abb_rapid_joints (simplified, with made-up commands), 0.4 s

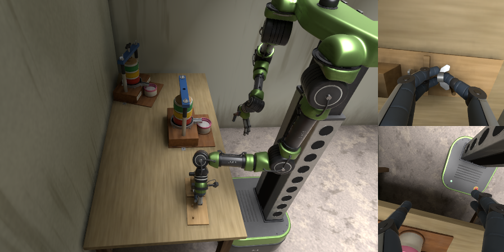R joints -71 -53 126 -26 -103 -40, 120 -250 74, 0 0 -100, -38 93 0, 115, tips 0 -67 145, 12 65 147, -12 65 147. L joints -12 -2 88 -39 -93 -79, 437 215 28, 0 0 -100, 3 100 0, 5, tips 0 11 145, 12 -11 147, -12 -11 146. Torso joints 649. Base. Camera 612 874 1135, -11 -73 -68, -99 10 6
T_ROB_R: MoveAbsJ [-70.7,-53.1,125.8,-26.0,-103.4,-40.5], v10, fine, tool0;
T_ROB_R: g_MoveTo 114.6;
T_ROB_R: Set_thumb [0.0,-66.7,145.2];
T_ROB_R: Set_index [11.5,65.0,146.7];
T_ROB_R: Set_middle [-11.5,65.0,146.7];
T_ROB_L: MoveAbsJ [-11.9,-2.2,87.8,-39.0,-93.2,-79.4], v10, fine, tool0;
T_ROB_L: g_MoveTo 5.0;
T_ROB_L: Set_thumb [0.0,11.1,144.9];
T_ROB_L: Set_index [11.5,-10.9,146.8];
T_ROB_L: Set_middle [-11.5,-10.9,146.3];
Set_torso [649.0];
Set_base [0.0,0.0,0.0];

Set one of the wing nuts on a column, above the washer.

T_ROB_R: MoveAbsJ [-70.8,-53.1,125.8,-26.0,-103.4,-40.4], v10, fine, tool0;
T_ROB_R: g_MoveTo 115.3;
T_ROB_R: Set_thumb [0.0,-66.6,145.3];
T_ROB_R: Set_index [11.5,65.3,146.7];
T_ROB_R: Set_middle [-11.5,65.3,146.6];
T_ROB_L: MoveAbsJ [-11.6,-2.6,89.1,-39.1,-93.6,-80.1], v20, fine, tool0;
T_ROB_L: g_MoveTo 0.0;
T_ROB_L: Set_thumb [0.0,7.6,144.0];
T_ROB_L: Set_index [11.5,-6.3,145.5];
T_ROB_L: Set_middle [-11.5,-7.9,145.3];
Set_base [-0.1,0.2,0.0];
